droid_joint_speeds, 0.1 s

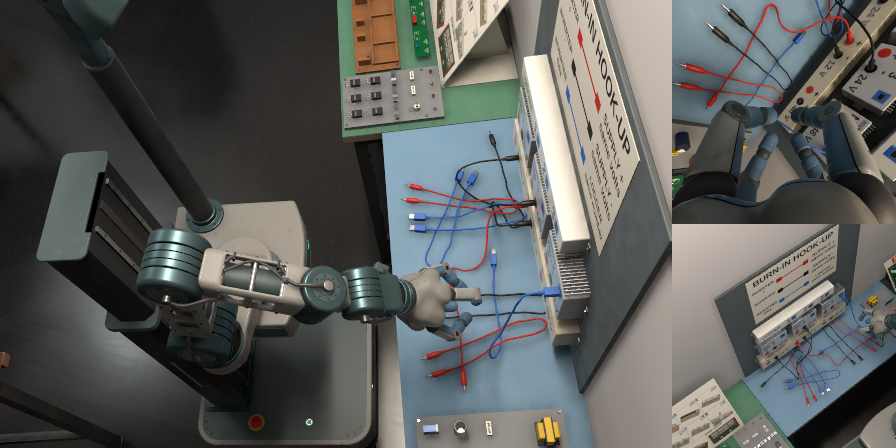R joints 99 -94 2 119 -17 20 5, 501 -113 203, 61 22 -76, 78 -6 62, 33, tips 0 -26 157, 26 0 158, 0 26 157, -25 0 157. Torso joints 526. Base. Camera 469 -579 1377, -15 48 -87, 99 3 -16

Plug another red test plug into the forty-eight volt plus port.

[-0.33, 0.01, 0.06, -0.12, 0.35, 0.70, -1.55, 0.79, 0.000, 0.000, 0.000, 0.000, 0.000, 0.000, 0.000, 0.000, 0.000, 0.000, 0.000, 0.000, 0.000, 0.000, 0.000, 0.00]
